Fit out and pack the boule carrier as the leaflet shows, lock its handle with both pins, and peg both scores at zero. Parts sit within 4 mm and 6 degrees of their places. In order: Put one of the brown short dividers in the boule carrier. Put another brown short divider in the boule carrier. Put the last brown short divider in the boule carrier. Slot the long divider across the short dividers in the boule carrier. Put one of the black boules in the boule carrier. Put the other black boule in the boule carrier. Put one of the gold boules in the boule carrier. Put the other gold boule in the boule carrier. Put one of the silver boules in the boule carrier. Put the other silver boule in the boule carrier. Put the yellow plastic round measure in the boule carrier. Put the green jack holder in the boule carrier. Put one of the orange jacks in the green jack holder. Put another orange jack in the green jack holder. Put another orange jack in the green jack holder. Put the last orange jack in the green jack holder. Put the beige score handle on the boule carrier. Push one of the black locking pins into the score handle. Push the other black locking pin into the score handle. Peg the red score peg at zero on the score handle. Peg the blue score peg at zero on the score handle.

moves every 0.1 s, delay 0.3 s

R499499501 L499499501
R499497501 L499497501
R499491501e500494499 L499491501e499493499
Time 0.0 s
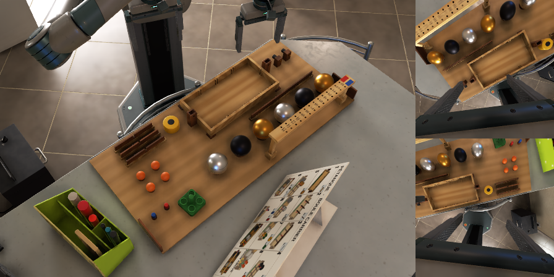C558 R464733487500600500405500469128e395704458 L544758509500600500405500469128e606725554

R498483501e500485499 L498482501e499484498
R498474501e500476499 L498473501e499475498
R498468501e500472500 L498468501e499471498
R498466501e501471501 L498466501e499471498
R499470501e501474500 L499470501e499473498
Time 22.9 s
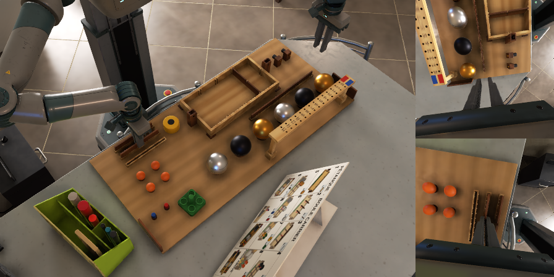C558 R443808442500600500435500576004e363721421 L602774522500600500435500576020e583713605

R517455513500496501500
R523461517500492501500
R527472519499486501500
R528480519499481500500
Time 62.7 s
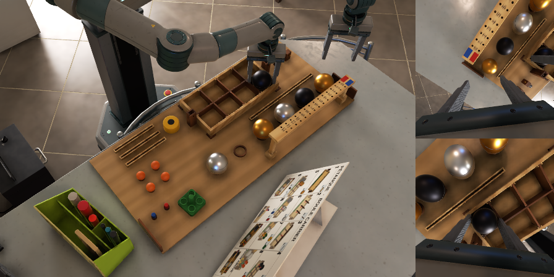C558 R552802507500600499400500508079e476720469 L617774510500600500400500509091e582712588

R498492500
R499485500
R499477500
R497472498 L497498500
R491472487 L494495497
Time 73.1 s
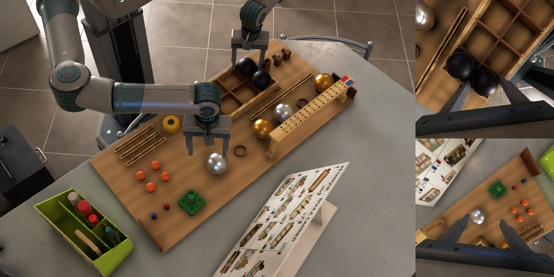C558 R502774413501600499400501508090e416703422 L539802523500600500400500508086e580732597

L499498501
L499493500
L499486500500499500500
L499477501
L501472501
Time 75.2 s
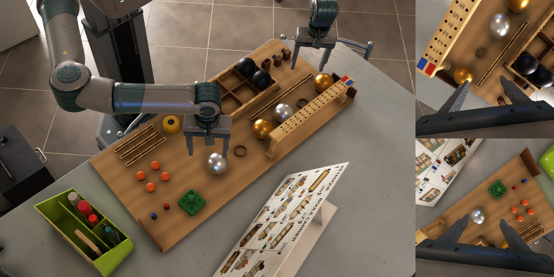C558 R502774413501600499400501508090e416703422 L596787508499600500400499508090e582720591

L510507498
L502505499
L500503500
hold
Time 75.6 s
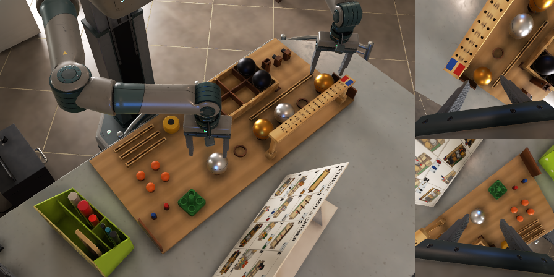C558 R502774413501600499400501508090e416703422 L609788505499600500400499508090e581719586

hold
L498500500
hold
hold
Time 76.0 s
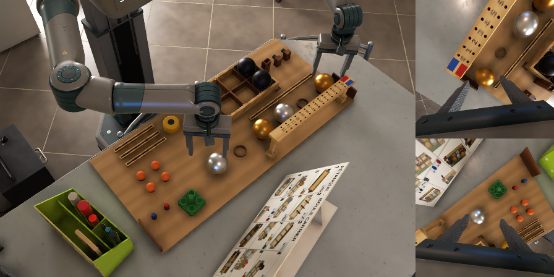C558 R502774413501600499400501508090e416703422 L610790504500600500400500508090e581720585

hold
L499505500
L498513500
L498524500
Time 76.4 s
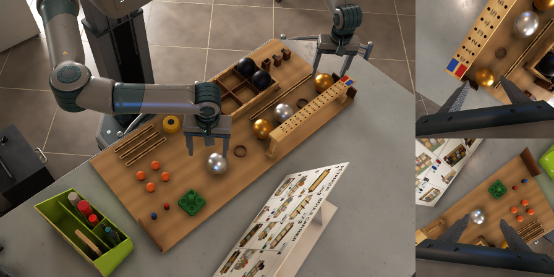C558 R502774413501600499400501508090e416703422 L610790504500600500400500508090e581720585

L498531501
L499530501500500500500
L499524501
L499513501
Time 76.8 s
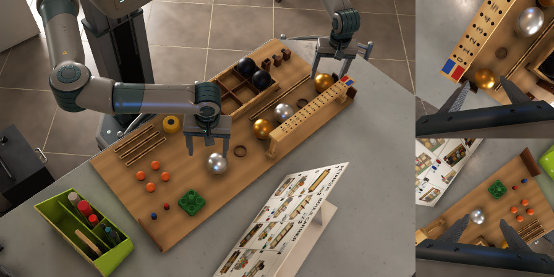C558 R502774413501600499400501508090e416703422 L610797504500600500400500508090e581724585

hold
hold
L499498500500500500460
L499498500500500500460
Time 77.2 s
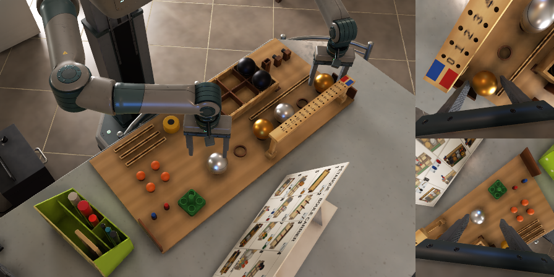C558 R502774413501600499400501508090e416703422 L610804504500600500400500508090e580727584

L499498500500500500460
L498499500500500500490
L498498500500500500490
L498498500500500500490
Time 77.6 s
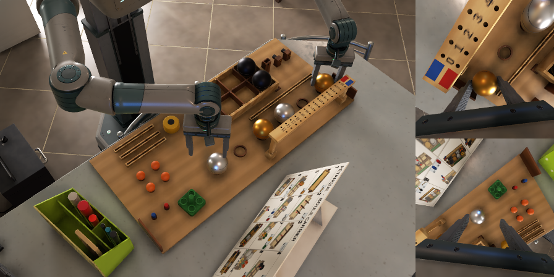C558 R502774413501600499400501508090e416703422 L610804504500600500400500508072e580727584

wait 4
L497492500
L493485500
L478477497
L462473495e502490504
L446471494e502491502
L439473494e501493498
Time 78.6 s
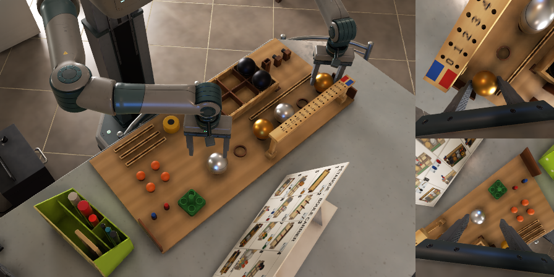C558 R502774413500600499400501508090e416703422 L608801504500600500400500508072e580726585

L436475492e500494495
L436477492e499495489
L436478491e498496486
L435478492e497496482
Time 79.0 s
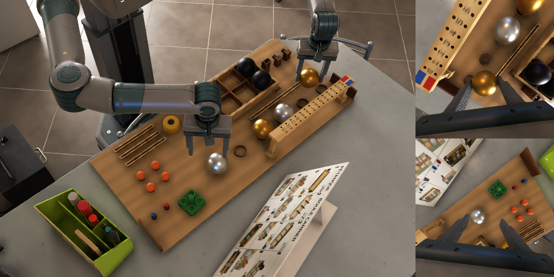C558 R502774413501600499400501508090e416703422 L591793502501600500400501508072e581724587

L435477492e496496478
L435477492e495496475
L435481491e494498473
L435487492e492501470
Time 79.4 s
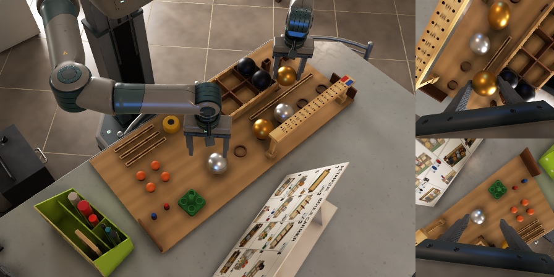C558 R502774413501600499400501508090e416703422 L566786498501600500400501508072e580722582

L441503492e490509470
L451517494e490515475
L468525497e492517484
L484522499e495514493
